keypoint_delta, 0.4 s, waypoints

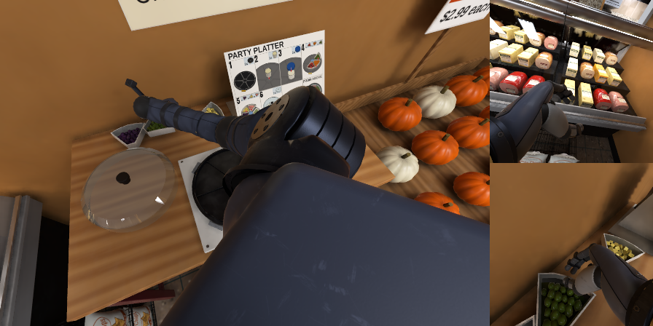R -332 629 632, -42 86 29, 67 8 74, 12, tips 15 33 125, 24 61 126, 6 60 125, -10 40 66, -22 39 59. L -556 483 -240, -52 64 57, 74 0 68, 52, tips 15 -13 124, 24 -80 125, 6 -80 125, -10 -40 66, -22 -39 60. Base. Head -68 58. Camera 1529, 0 85 52, 100 0 0

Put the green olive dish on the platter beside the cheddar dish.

R502512502503499506498498499t500500499i500500500m500500500r500500499l500500500 L500500500504500503497500497t500501500i500499500m501500500r500500501l500500500 B500500500 E500500
